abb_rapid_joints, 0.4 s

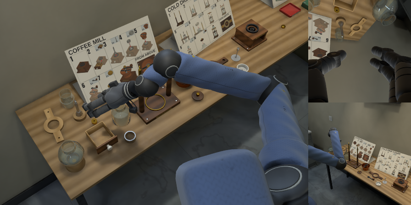R joints 48 49 -41 128 -69 -34 30, 760 -130 1072, 62 44 -65, -41 89 21, 56, tips 0 -43 176, 15 36 178, -15 36 178. Torso joints 752. Base. Camera 51 143 2059, 47 -36 -81, -61 -79 0
MoveAbsJ [48.2,48.5,-40.5,127.6,-69.2,-34.0,30.4], vmax, fine, tool0;
g_MoveTo 56.3;
Set_thumb [0.0,-42.5,176.3];
Set_index [15.2,36.3,177.7];
Set_middle [-15.2,36.3,177.7];
Set_torso [752.4];
Set_base [0.0,0.0,0.0];

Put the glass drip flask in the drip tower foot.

MoveAbsJ [52.4,48.0,-46.3,128.6,-74.9,-41.0,3.9], vmax, fine, tool0;
g_MoveTo 61.2;
Set_thumb [0.0,-42.8,176.2];
Set_index [15.2,41.3,177.7];
Set_middle [-15.2,41.3,177.7];
Set_base [0.0,0.2,0.0];
